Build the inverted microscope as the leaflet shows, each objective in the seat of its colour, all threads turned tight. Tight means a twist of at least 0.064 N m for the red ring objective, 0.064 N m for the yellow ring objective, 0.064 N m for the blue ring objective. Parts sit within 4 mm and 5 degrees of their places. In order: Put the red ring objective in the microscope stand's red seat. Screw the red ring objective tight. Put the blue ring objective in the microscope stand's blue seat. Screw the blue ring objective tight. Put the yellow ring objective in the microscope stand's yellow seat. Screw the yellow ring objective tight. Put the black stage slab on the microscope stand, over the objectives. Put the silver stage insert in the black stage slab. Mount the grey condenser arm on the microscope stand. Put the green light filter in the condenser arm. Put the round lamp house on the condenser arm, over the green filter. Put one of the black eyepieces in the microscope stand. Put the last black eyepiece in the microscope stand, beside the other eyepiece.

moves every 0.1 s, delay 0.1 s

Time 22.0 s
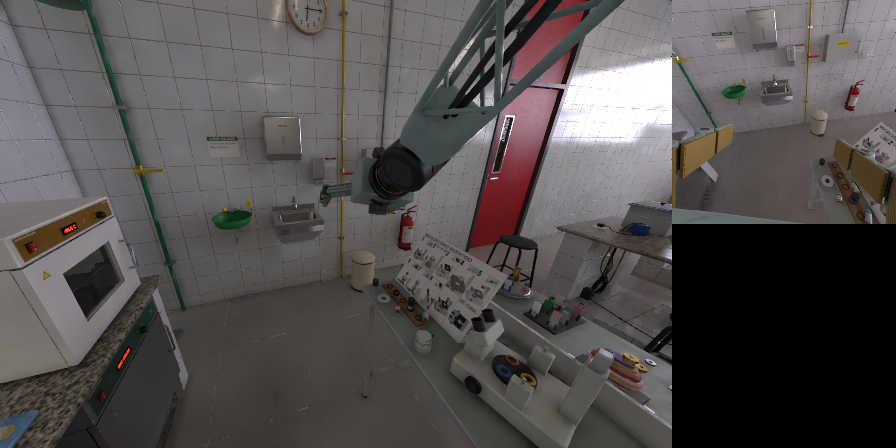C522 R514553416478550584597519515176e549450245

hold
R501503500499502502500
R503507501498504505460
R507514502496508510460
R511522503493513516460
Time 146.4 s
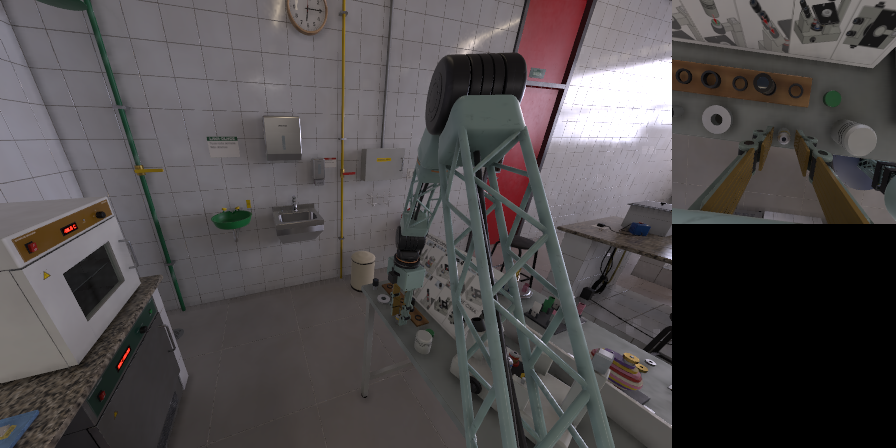C522 R562669426500600500534500406042e556487359

hold
hold
hold
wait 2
R500495500
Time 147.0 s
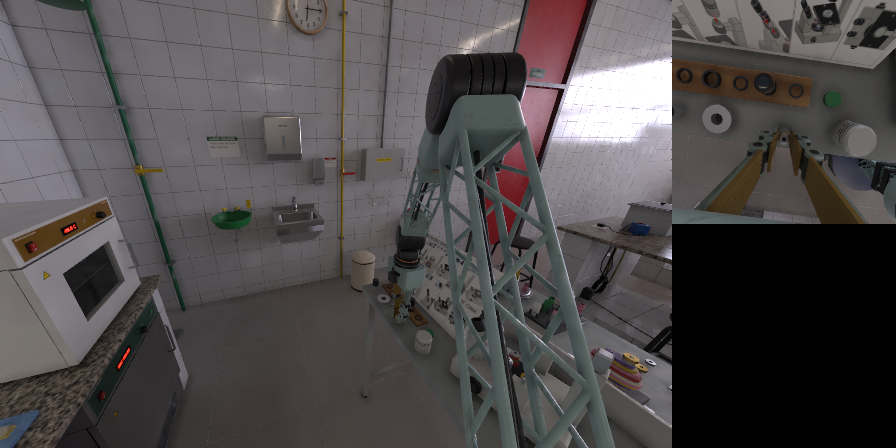C522 R562669426500600500534500406022e556487359

R500490498
R502483492500499500500
R504477485499497500500
R507472474498495500500
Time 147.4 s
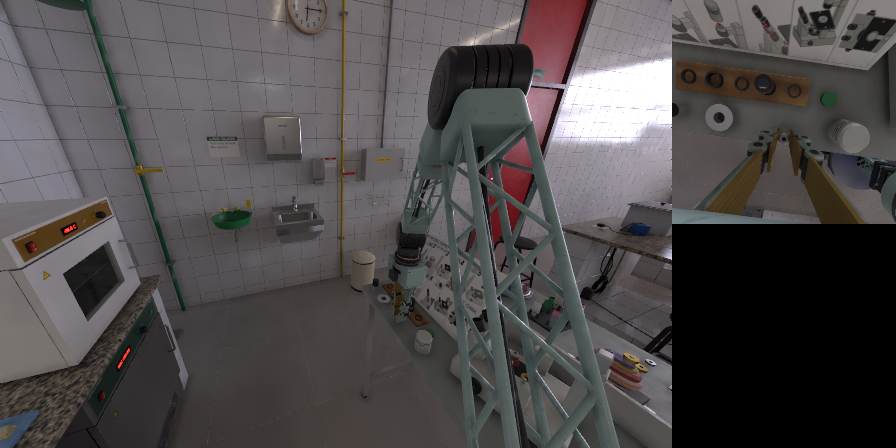C522 R563663424500600500535500406022e556482353

R509471465498493500500
R510472458497492500500
R511472455497491500500
R512474454497491500500
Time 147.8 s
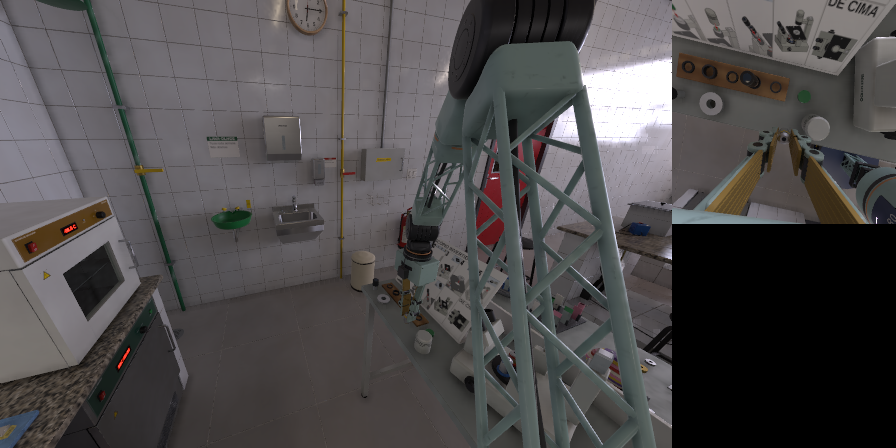C522 R567651408500600500545500411022e558471335

R513474454497492501500
R518475456497493500500
R523477457497494500500
R528480460497496500500
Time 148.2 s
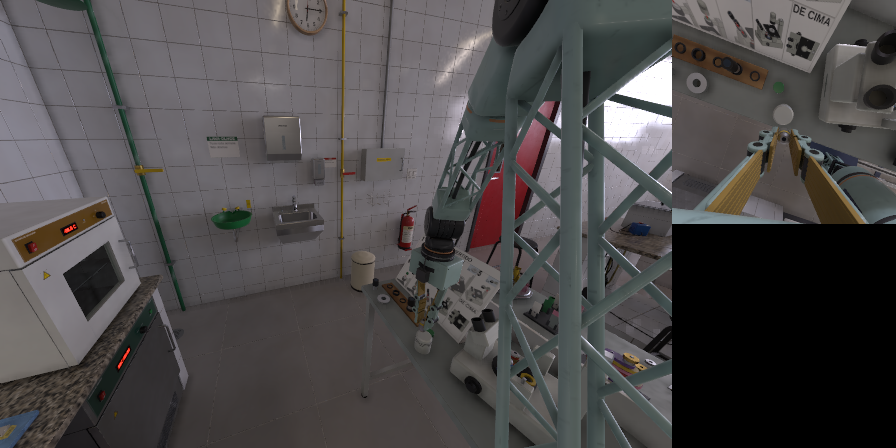C522 R574639389499600499556500417022e561461315

R533483461497498500500
R536484462498499499500
R537484463498499499500
R537484463
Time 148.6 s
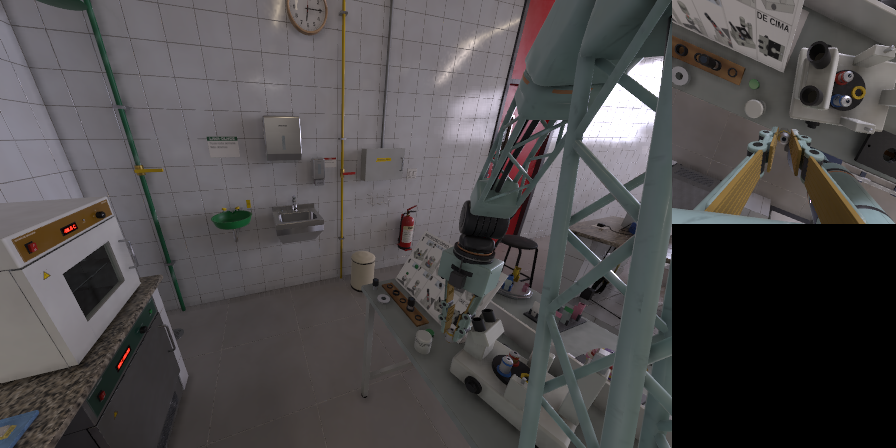C522 R589631372497600499558501419022e565457299

R538486464499500498500
R539487468
R542489474499501497500
R546493485
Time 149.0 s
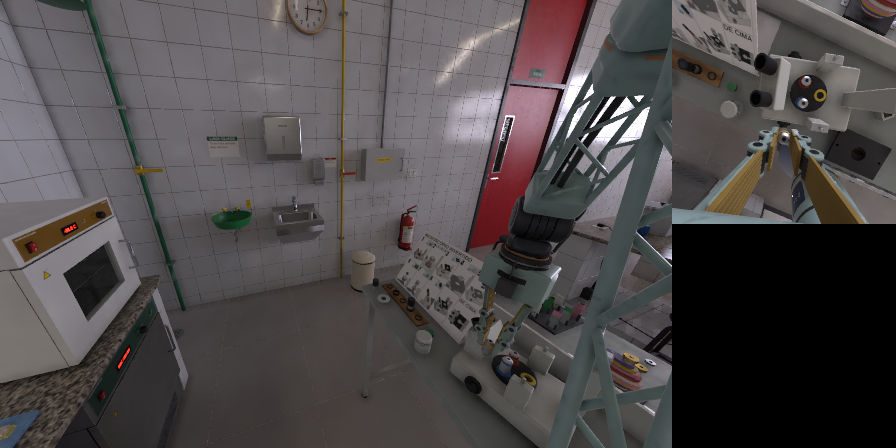C522 R606625357497600501559503419022e567454287

R548498495498501497500
R547507502
R541515505499501497500
R530524505
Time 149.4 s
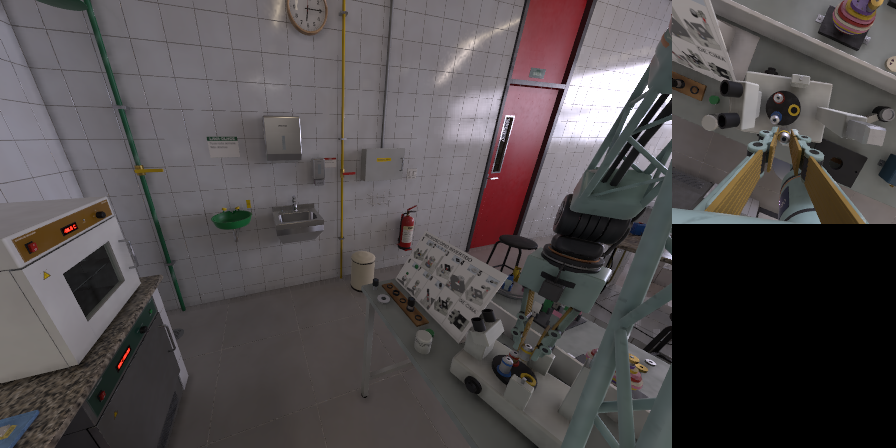C522 R626626355497600499558501418022e578457293

R518529504
R509530502
R503525501501500498500
R500516501
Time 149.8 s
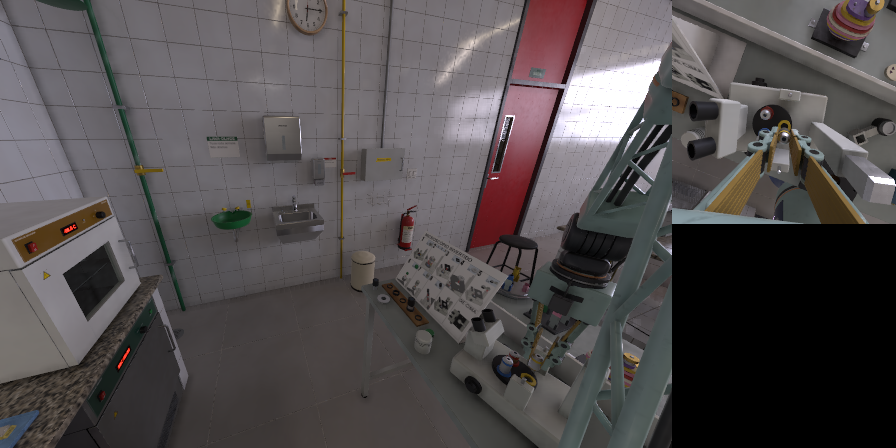C522 R633638356499600499557500418022e586461302

R500509500
hold
hold
hold
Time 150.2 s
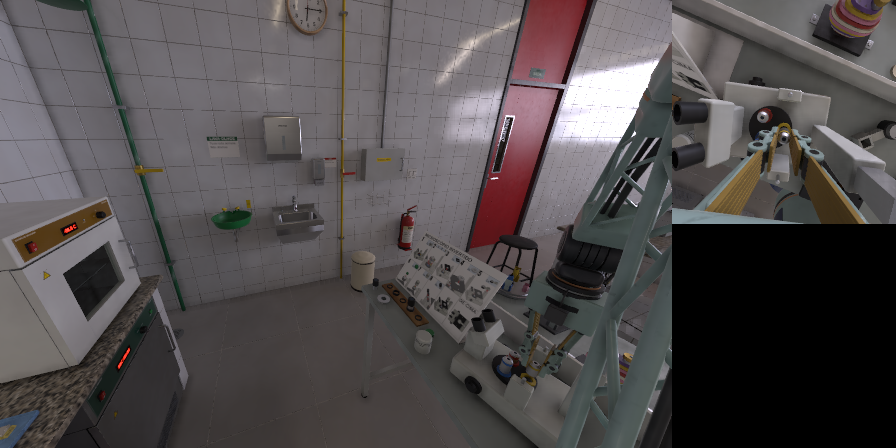C522 R633642356500600500557500418022e587462303

hold
hold
R499503500
R499506500
R500507501
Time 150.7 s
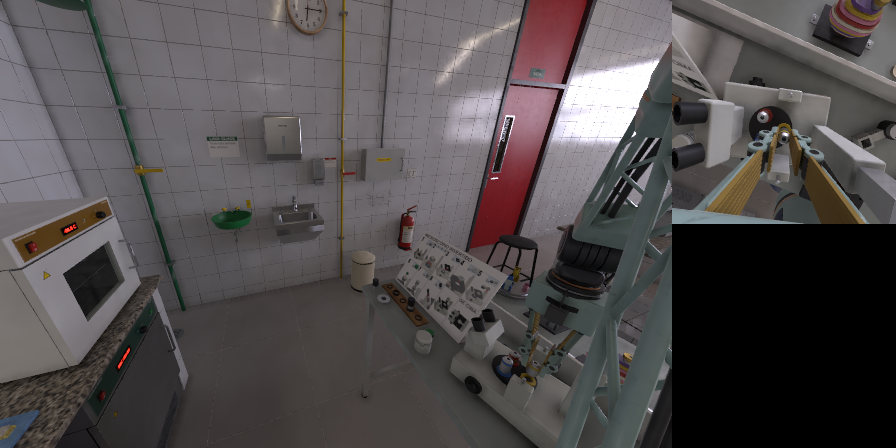C522 R633642356500600500557500418022e588462304

R500507500
R500507500
R500505500
R500504500
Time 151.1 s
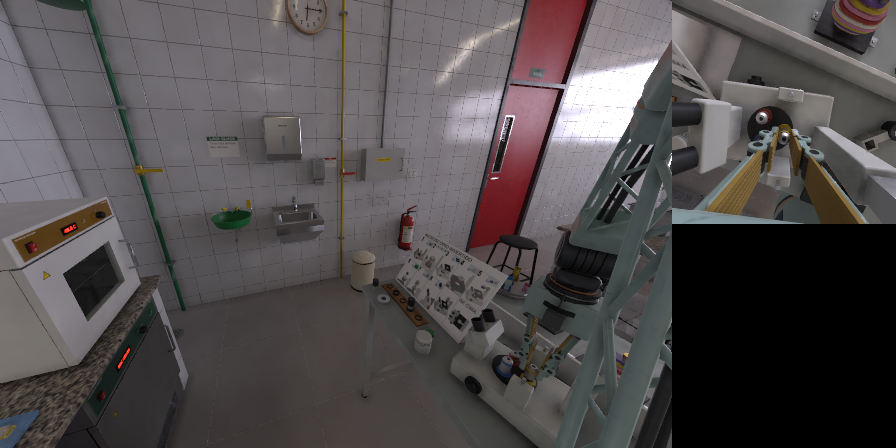C522 R633646357500600500557500418022e590464306

R500503500
R500503500
R500503500
hold
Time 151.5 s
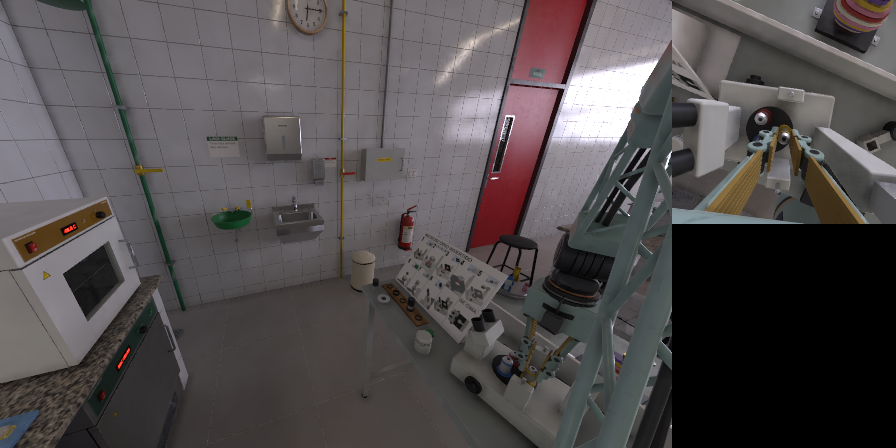C522 R633647357500600500557500418023e590464307

hold
hold
R500502501500517499500
R500502501500534500500
R500502501501540500500
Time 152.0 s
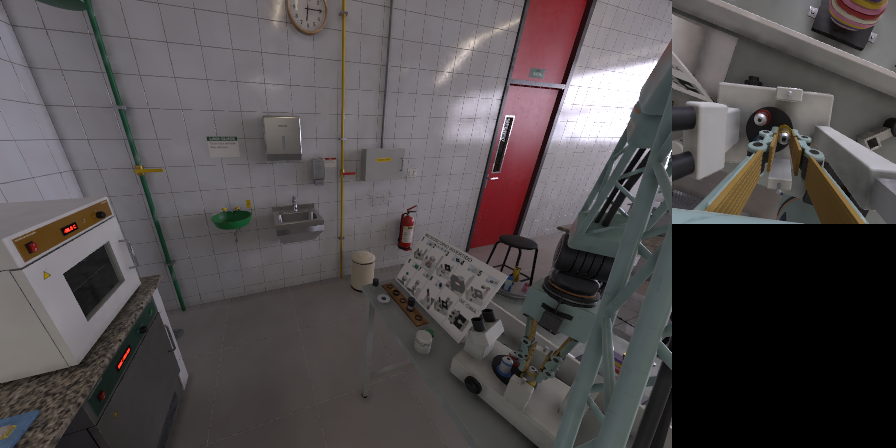C522 R633647357500600500541500409022e590464307

R501502501501540500500
R500502501500540500500
R500502501500540500500
R500502501500540500500
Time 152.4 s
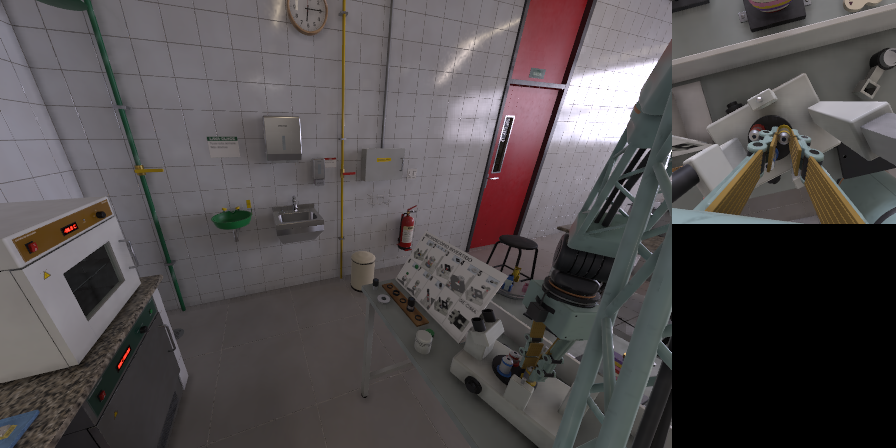C522 R633647357500600500482500402022e590464307

R500502501500540500500
R500502501501539500500
R500502501501540500500
R500502501500540500500
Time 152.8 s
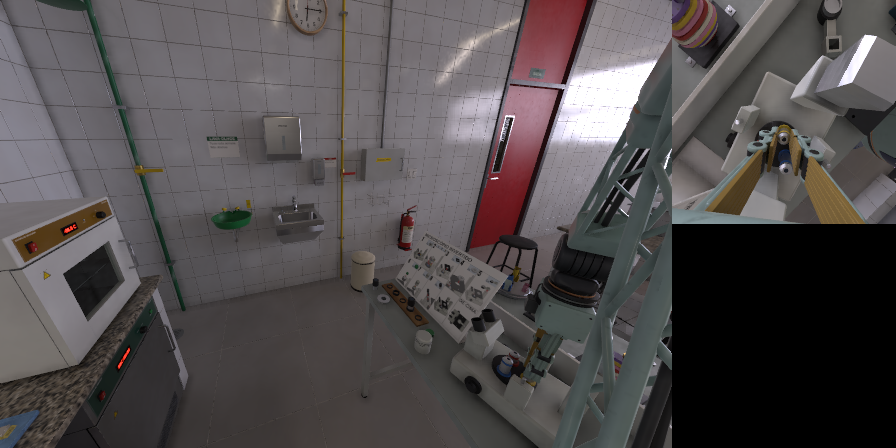C522 R633647357500600500429500430022e590464307

R500502501500540500500
R500502501501540500500
R501502501501540500500
R500502501500540500500
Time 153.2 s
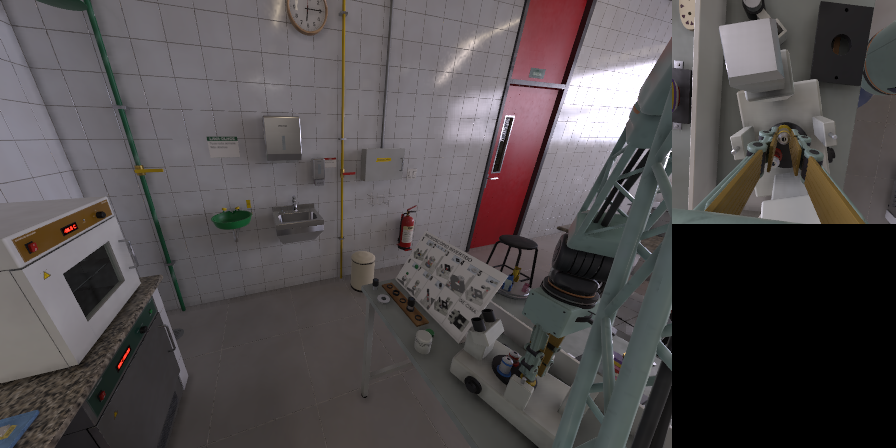C522 R633647357500600500401500484022e590464307

R500502501500540500500
R500502501501540500500
R501502501501540500500
R501502501500540500500
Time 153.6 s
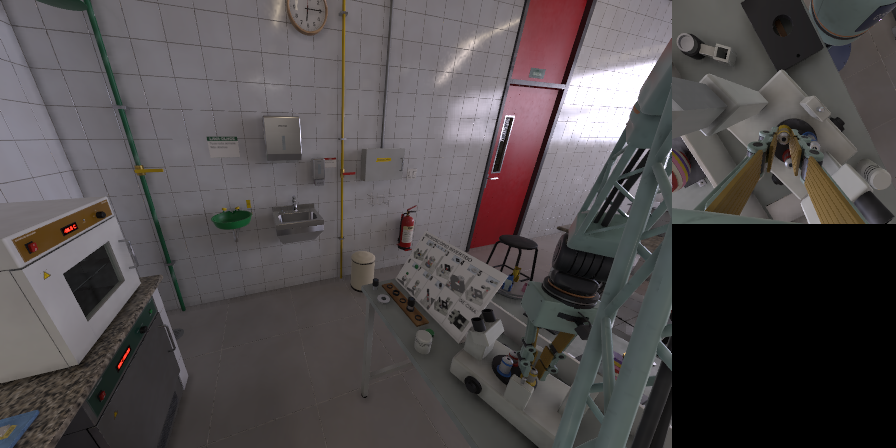C522 R633647357500600500410500544022e590464307

R501502501500540500500
R500502501501540500500
R500501501501540500500
R500501501500540500500
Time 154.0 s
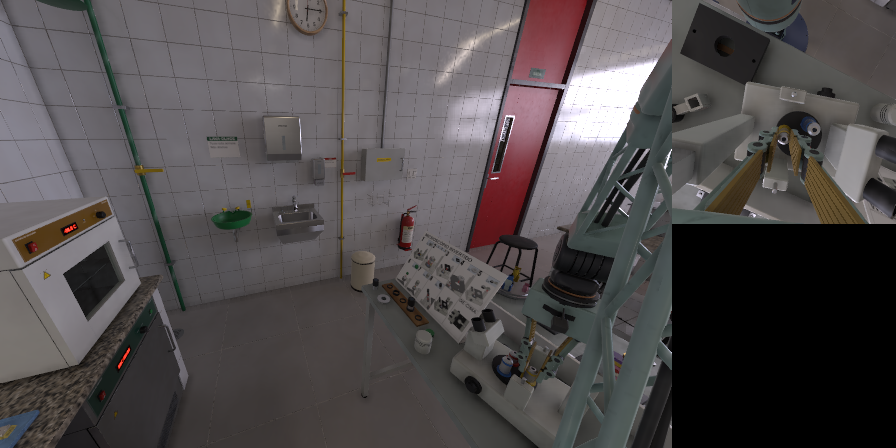C522 R633647357500600500452500587022e590464307

R501501501500540500500
R501501501501540500500
R501501501501540500500
R500501501500540500500
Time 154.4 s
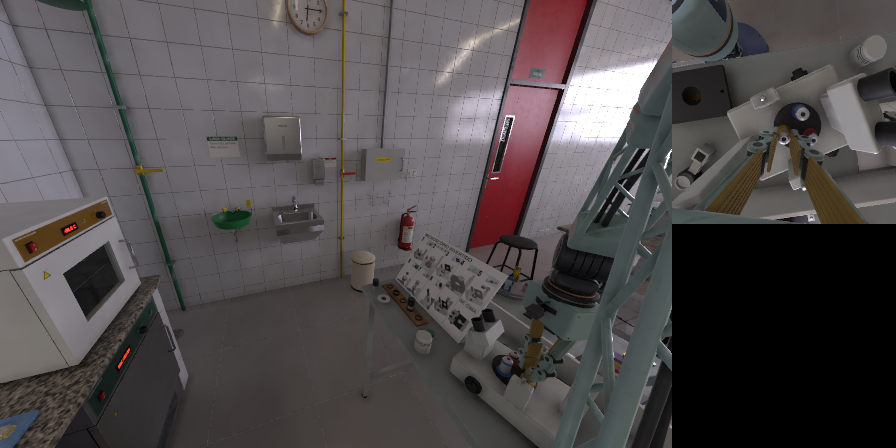C522 R633647356500600500511500599022e590464307

R500501501500540500500
R500501501501539500500
R501501501501540500500
R501501501500540500500
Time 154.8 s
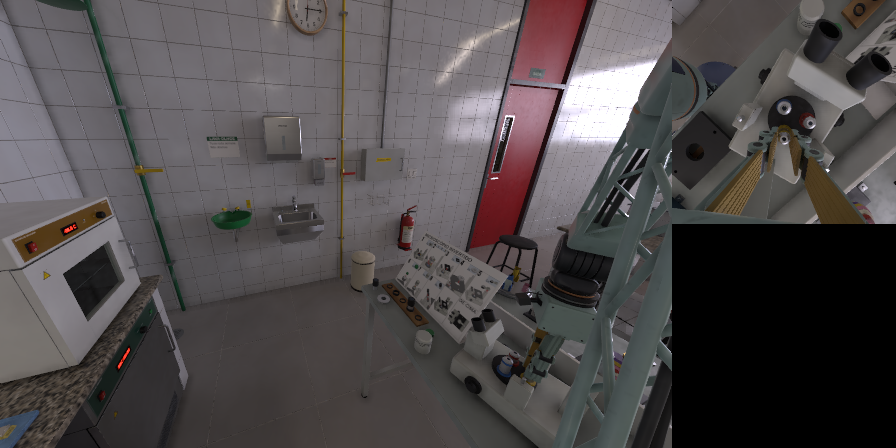C522 R633647357500600500565500576022e590464307

R500501501500540500500
R500501501501540500500
R500501501501540500500
R500501501500540500500
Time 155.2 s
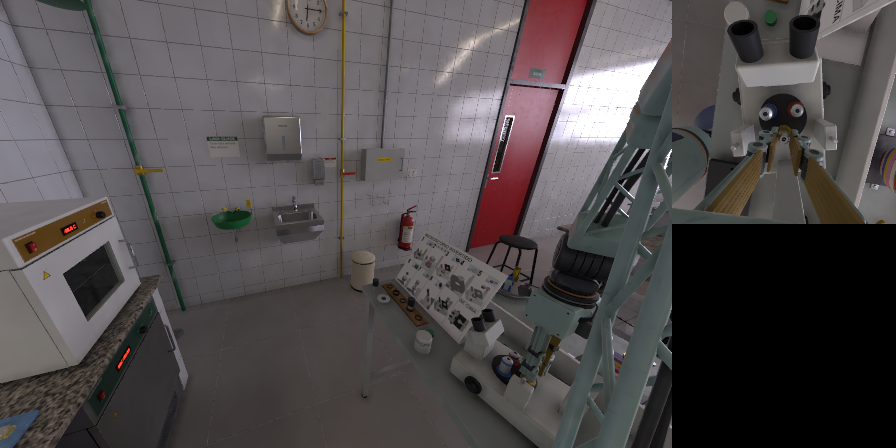C522 R633647357500600500597500524022e590464307

R500501501500540500500
R500501501500534500500
R500501501501525500510
R500501501500516500506
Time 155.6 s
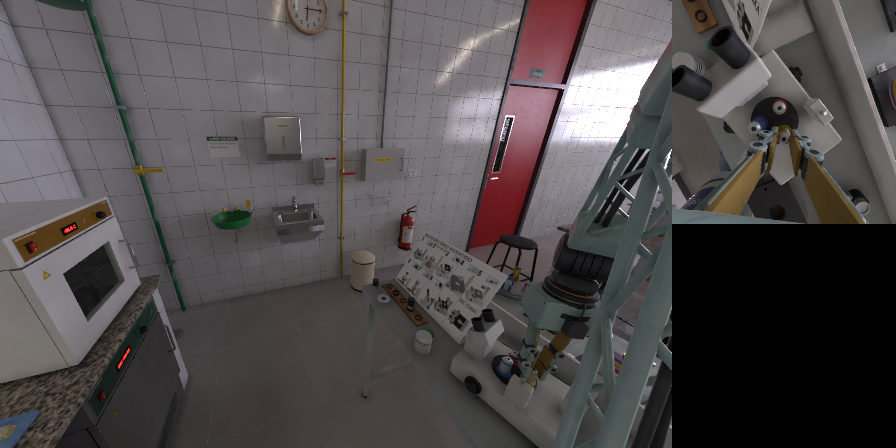C522 R633647356500600500595500470022e590464307

R500501501500509500500
R500501501500494500500
R500500499500474500500
R500500500500463500500
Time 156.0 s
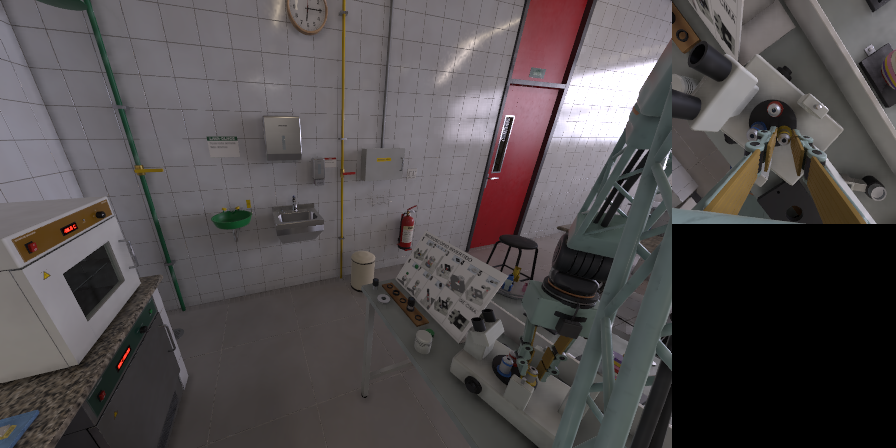C522 R633647357500600500595500470029e591464307

R500500500500460500500
R500500500500460500500
R500500500500461500500
R500500500500461500500
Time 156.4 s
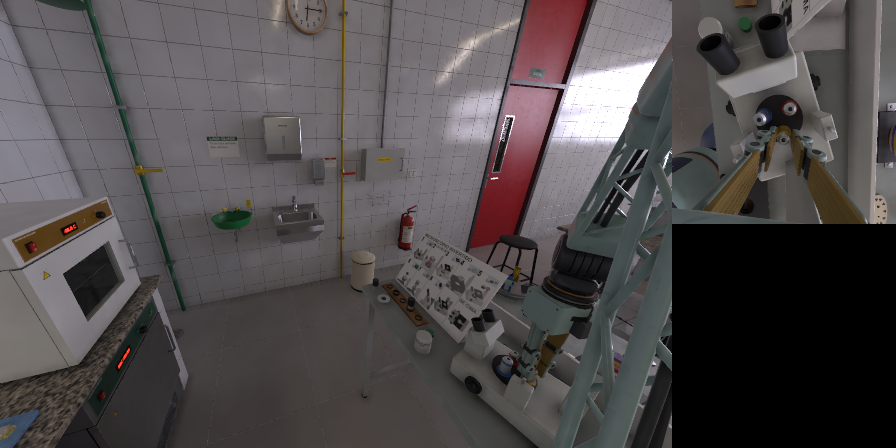C522 R633647357500600500595500530029e590464307

R500500500500460500500
R500500500500460500500
R500500500500461500500
R500500500500461500500
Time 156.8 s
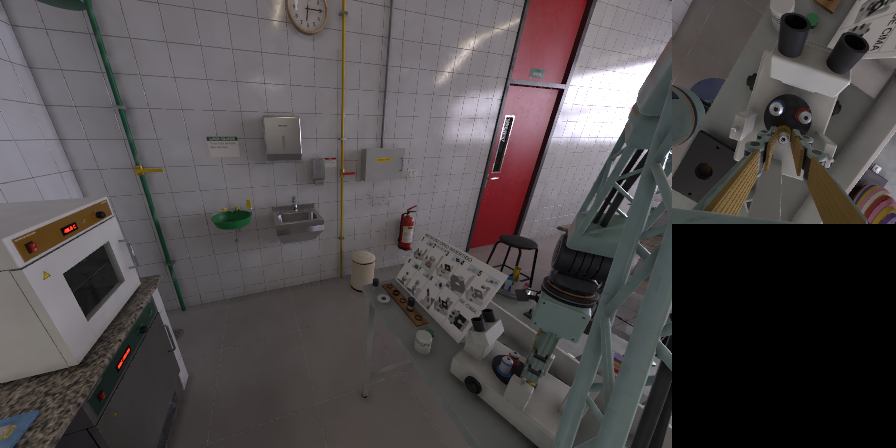C522 R633647357500600500560500580029e590464307

R500500500500461500500
R500500500500461500500
R500500500500460500500
R500500500500460500500
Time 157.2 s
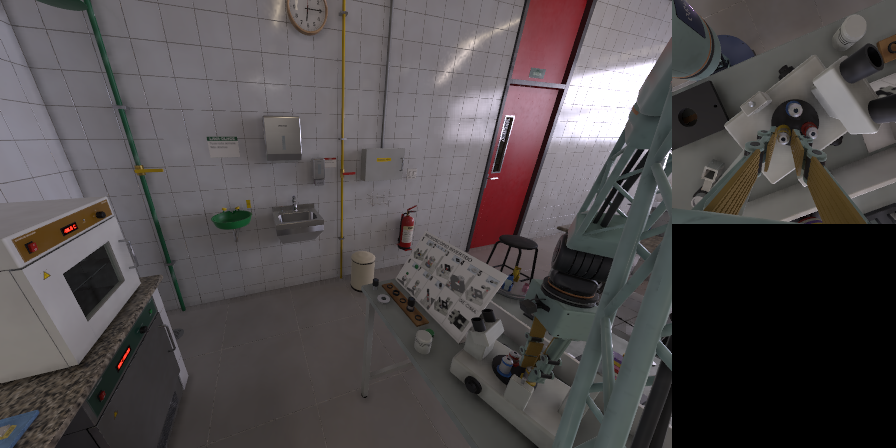C522 R633647357500600500503500600029e590464307

R500500500500461500500
R500500500500461500500
R500500500500460500500
R500500500500460500500
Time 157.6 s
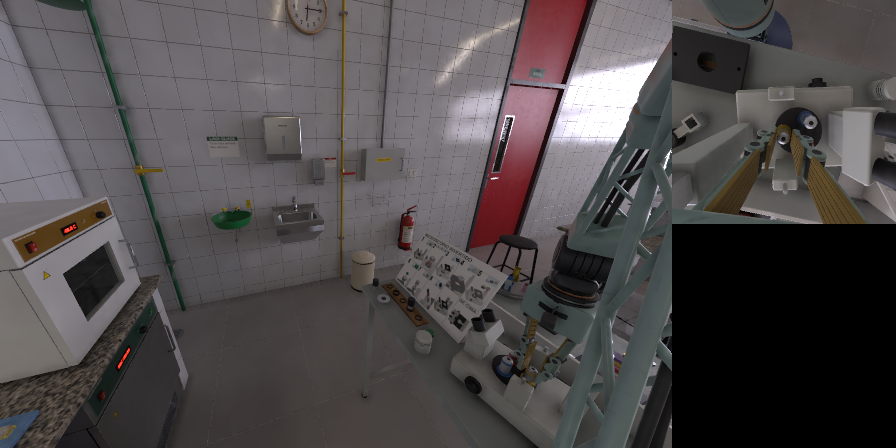C522 R633647357500600500445500583029e590464307

R500500500500461500500
R500500500500461500500
R500500500500461500500
R500501500500460500500
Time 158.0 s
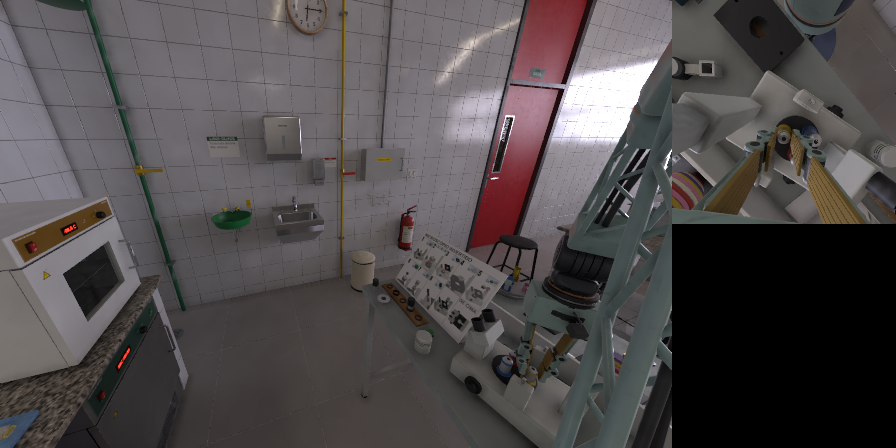C522 R633647357500600500407500536029e590464307

R500500500500460500500
R500500500500461500500
R500500500500461500500
R501500500500461500500
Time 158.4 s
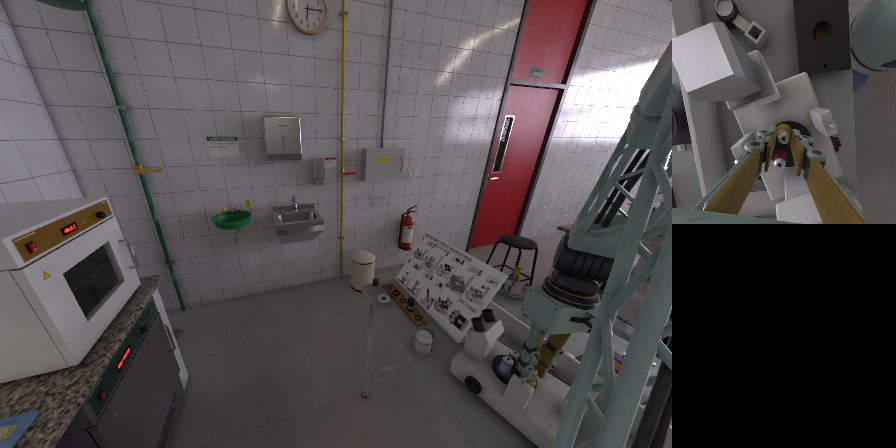C522 R633647357500600500403500475029e591464307

R500500500500460499500
R500500499500460499500
R500500500500461500500
R500500500500467500500
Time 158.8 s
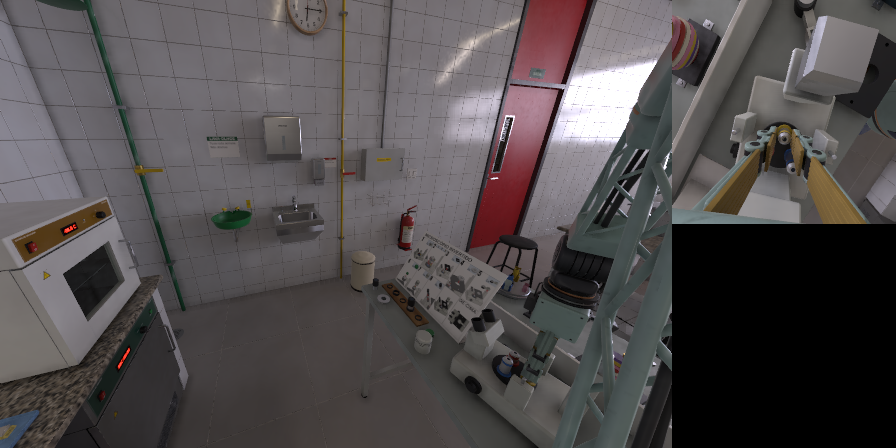C522 R633647357500600500435500424029e591464307

R500500500500476500486
R500500500500484500500
R500500500500492500500
R500500500500497500500
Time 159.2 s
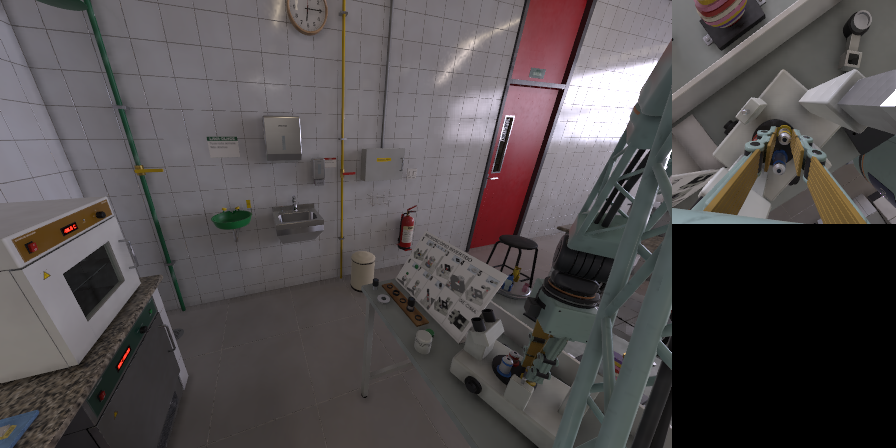C522 R633647357500600500465500407025e590464307

hold
hold
hold
hold
R500500501500517500500
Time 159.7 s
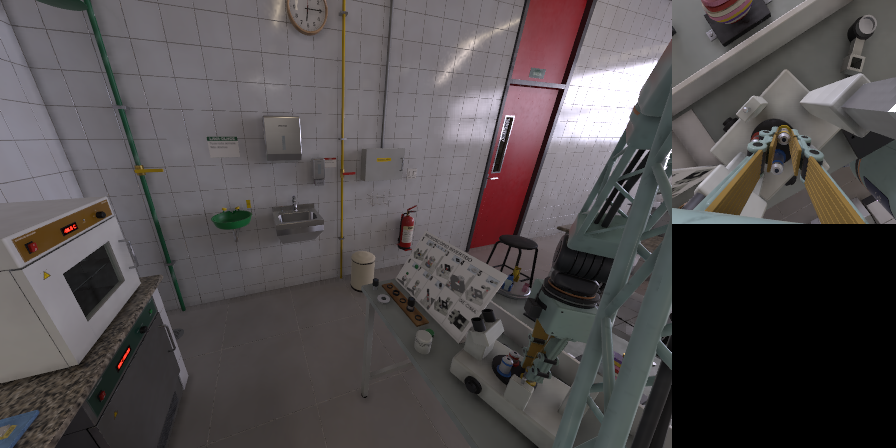C522 R633647356500600500466500406022e591464307

R500500501500534500500
R500500501500540500500
R500500501500541500500
R500500501500541500500
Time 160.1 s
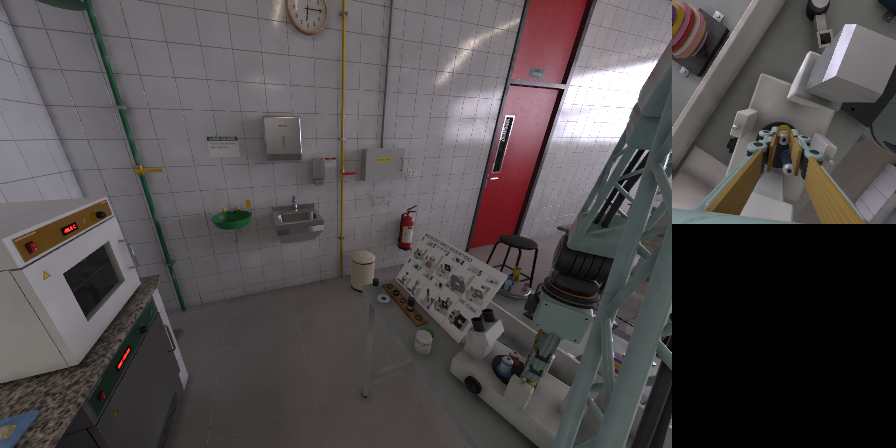C522 R633648356500600500421500438022e591464307

R500500501500541500500
R500500501500541500500
R500500501500540500500
R500500501501540500500
